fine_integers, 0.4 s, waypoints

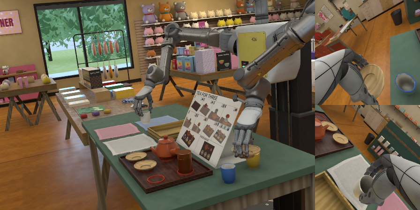R 591 -357 156, 1 0 -100, 95 32 1, 49, tips 13 16 134, 24 80 136, 7 83 135, -11 76 131. L 495 431 153, 2 0 -100, -83 -55 -2, 93, tips 9 6 133, 25 -104 135, 7 -104 135, -11 -100 131. Base. Camera 1152 1383 593, -34 -92 -21, -92 37 -11
59114,-35654,15600,18312,25428,104,4884,1293,1617,13403,2417,7971,13560,664,8271,13537,-1103,7624,13124,49477,43078,15331,-27571,14775,-288,9315,944,556,13347,2484,-10358,13520,706,-10401,13503,-1085,-9970,13098,0,0,0

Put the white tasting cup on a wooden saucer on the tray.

59133,-35654,15609,18316,25432,107,3421,1194,3373,13101,2305,7056,13413,645,7596,13343,-1086,7497,13120,51412,42021,15345,-27430,15051,-277,7850,646,-253,13448,2436,-9978,13601,606,-10101,13603,-1101,-9872,13118,18,5,0
